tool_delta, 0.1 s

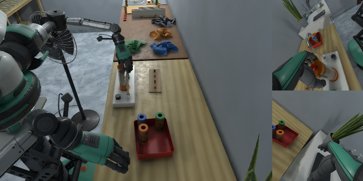R -111 502 271, 0 100 0, 100 0 0, 96, tips 15 -12 123, 21 106 124, 4 106 125, -13 107 122, -28 104 102. L -107 623 900, -1 100 1, -39 -2 92, 68, tips 15 -5 125, 21 -88 126, 4 -88 125, -13 -89 122, -27 -89 109. Base. Camera 806, -3 66 75, 100 4 0

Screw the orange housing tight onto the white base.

R499501500t500500500 L500499499500500447501t500500500i500500500m500500500r500500500l500499500 B500500500
